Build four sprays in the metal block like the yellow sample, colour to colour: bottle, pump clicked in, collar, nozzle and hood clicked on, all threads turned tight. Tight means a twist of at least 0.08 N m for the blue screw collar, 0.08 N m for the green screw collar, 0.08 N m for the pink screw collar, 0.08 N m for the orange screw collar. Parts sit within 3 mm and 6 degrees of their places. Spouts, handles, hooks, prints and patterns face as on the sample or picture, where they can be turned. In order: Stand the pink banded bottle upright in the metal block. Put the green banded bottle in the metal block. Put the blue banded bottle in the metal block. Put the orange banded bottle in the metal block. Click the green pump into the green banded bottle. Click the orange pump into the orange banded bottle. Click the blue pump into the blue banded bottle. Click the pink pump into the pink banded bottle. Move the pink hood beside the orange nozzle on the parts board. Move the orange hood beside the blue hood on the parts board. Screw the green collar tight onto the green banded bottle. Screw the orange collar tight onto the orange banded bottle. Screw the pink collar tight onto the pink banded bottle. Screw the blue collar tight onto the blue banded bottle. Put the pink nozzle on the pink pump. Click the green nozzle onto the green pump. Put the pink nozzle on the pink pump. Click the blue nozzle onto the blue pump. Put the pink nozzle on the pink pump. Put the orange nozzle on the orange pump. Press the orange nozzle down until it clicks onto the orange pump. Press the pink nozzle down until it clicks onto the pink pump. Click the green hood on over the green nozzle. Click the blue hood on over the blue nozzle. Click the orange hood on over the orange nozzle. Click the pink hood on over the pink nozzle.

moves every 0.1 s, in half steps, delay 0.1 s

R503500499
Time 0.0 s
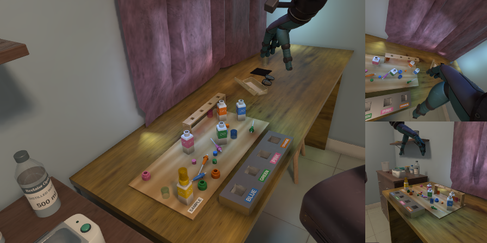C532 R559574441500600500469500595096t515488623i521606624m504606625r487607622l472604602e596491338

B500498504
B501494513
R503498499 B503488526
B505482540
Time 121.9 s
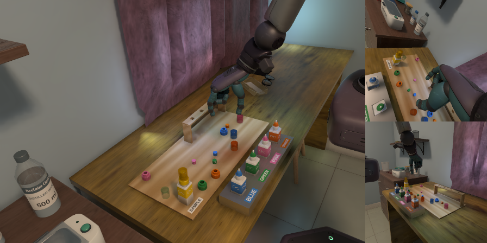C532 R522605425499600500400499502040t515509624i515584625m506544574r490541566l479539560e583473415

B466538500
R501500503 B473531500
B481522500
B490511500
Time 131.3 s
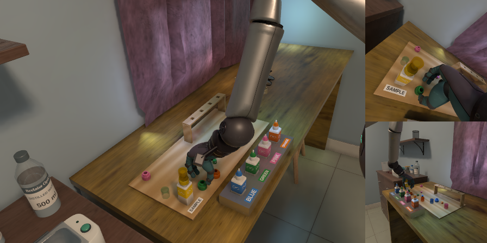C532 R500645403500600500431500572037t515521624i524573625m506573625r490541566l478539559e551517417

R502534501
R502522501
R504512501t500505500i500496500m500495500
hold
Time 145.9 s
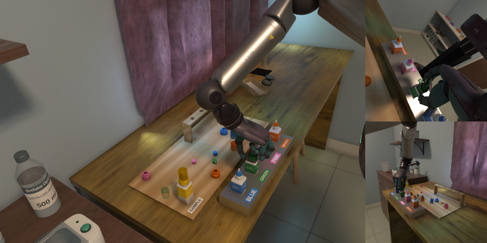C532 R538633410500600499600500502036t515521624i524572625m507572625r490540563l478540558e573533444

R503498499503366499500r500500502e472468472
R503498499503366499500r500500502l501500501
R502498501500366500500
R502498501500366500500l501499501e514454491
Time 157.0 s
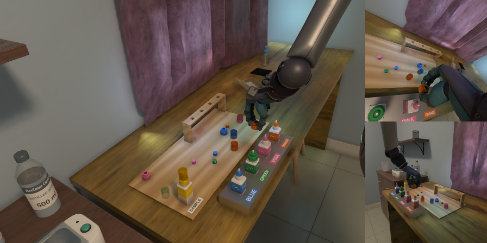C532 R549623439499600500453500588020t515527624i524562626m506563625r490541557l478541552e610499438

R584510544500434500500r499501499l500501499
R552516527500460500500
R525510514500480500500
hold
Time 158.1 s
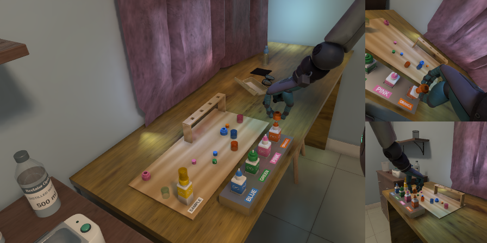C532 R565623447500600499419500558020t515527624i524562626m506563625r490542556l478542551e637497433

hold
hold
Rt501513496i498491497r500501500
Rt501514496
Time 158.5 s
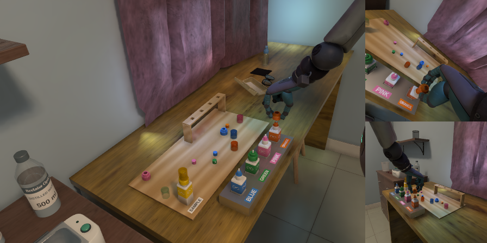C532 R565623448500600499419500558020t515527624i524562626m506563625r490542556l478542551e637497433

R499506497
R499514497
R498524499
R500532500502500501500
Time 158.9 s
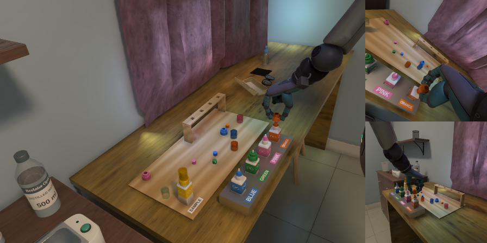C532 R565625447500600499419500558020t515527624i524562626m506563625r490543556l478542551e637499434

R501534498
R501532498
R501524498
R501516498
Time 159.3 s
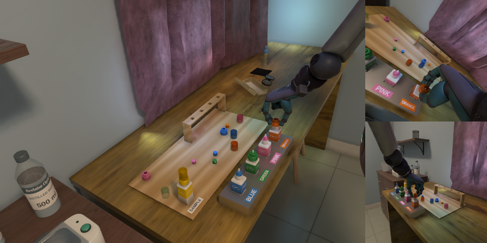C532 R565630447500600500419500558020t515527624i524562626m506563625r490543556l478542551e637505439

R501506498500508500500
R501502498500520500500
R501500498500550500500e464506514
R500500500500580500500
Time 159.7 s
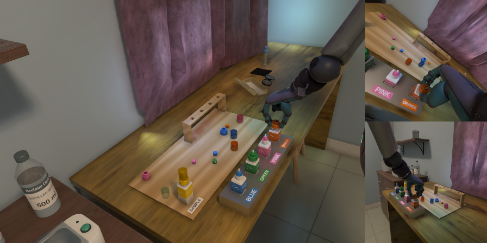C532 R565632448499600500423500564020t514527624i524561626m506563625r490543556l478542551e637507441

R501500498500608500500e418524532
R501502498501624498500
R504502495501632498500e400548536
R504502495499634497500
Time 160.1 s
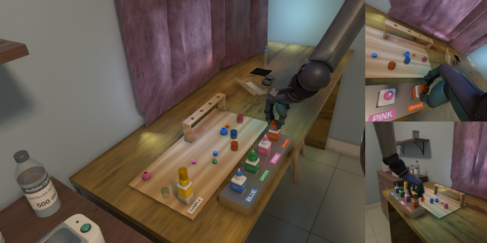C532 R564632448499600500474500597020t514527624i524561626m506563625r490543556l478542551e625510445

R504502495499634497500t503514496e418558528
R502502494499636497500
R500502494499636497500e444560523
R500502494499636497500
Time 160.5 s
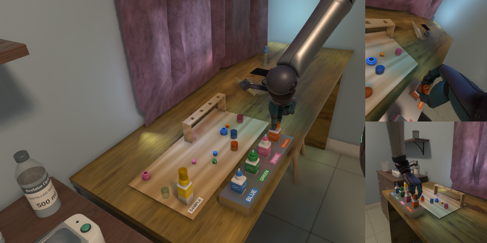C532 R565632448499600500551500586020t515527624i524561626m506563625r490543556l478542551e611519450

R500502494499634497500e477558519
R500500494500634500500
R500500496500636500500
R500502496500636500500
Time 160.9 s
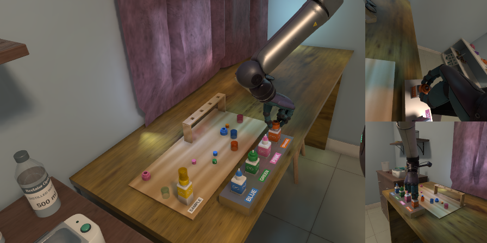C532 R565632447500600501597500525020t515527624i524562626m506563625r490543556l478542551e607527453

R499502497497636501500e540542514
R499502497499636502500
R501502498499636502500
R499502497499636502500
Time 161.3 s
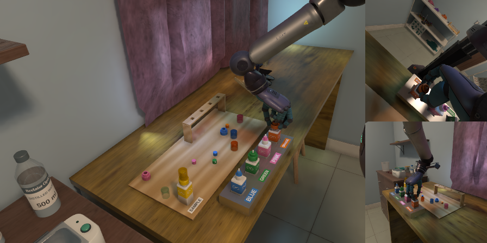C532 R565632447500600500586500448020t515527624i524562626m506563625r490543556l478542551e612534456

R499500497499636502500e591518499
R499500497499634502500
R500500500499628502500
R500500500499616502500
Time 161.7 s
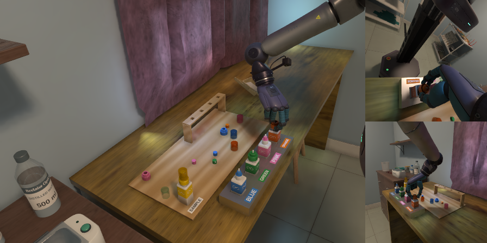C532 R565632447500600500524500403020t515527624i524562626m506563625r490543556l478542551e626536455

R500500500499588502500
R501500498500556500500t502510498i499493498m500496499
R499500497500520500500t501503499i500497499m500499499
R498500499500490500500t500499500i500501500m500501500
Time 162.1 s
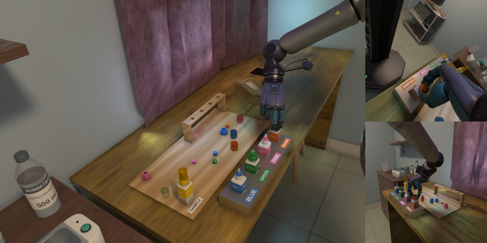C532 R565632447500600500476500403020t515527624i524562626m506563625r490543556l478542551e639535453

R501500498499452502500t500497500i500504500m500504500
R501500498499418502500t500496500i499505500m500506500
R501500498500390500500t499493500i499511499m500509500r500498504l500498503
R499500497501374498500t499496500i500508499m500506500r500499504l500499503
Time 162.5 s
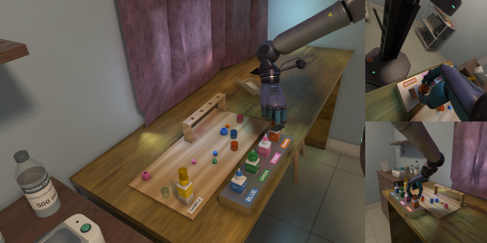C532 R565632447499600500506500400028t516523624i524566626m506567625r490543556l478542551e634536454

R501498498501366498500t500499501i500505500r500498507l501498506e401500510
R500498500501364498500t500501500l501499503
R500498500500362500500r500500504l501498504
R500498500500362500500t500501500r500500502l501499503
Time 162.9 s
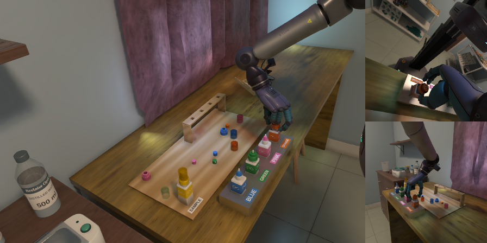C532 R565633447500600500575500433036t515521624i523573626m506572625r490540563l479540556e618536456

R501498498501362498500r500500502
R501498498503364499500r500500502l500500502e459466488
R501498498503364499500r500500502
R501498498500364500500
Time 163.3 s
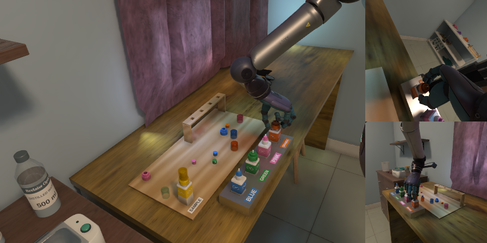C532 R565633447500600500600500509036t515522624i523572626m506572625r490541565l479539559e608531455

R501498498500362500500e506454485
R501498498500362500500
R503498499500364500500e539450483
R502498501502364501500
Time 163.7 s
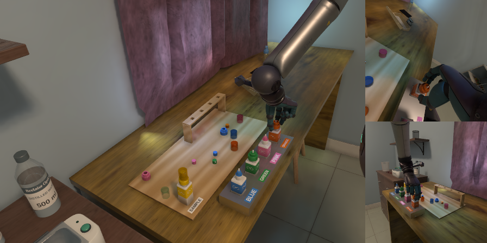C532 R565633448500600500561500579036t515522624i523572626m506572625r490541566l479539560e608523452

R501498498502364501500e572448477
R501498498502364501500
R501498498500364500500e601452467
R503498499500364500500
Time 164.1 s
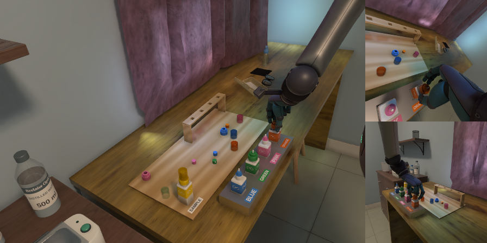C532 R564633448500600500485500599036t515522624i523572626m506572625r490541566l479539560e618514448

R503498499499372502500
R505498498499384502500
R506498500499414502500
R507500503500446500500t500505500i500494500m500496501
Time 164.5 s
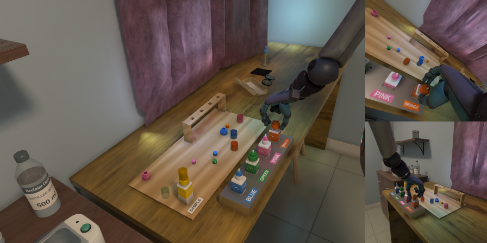C532 R564632447500600500422500563036t515522624i523572626m506572625r490541566l479539560e634507442

R505500504500474500500
Rt500505500i500494500m500495500
R500498500t500505500i500494500m500494500
R500498500499502502500t500504500i500494500m500494500
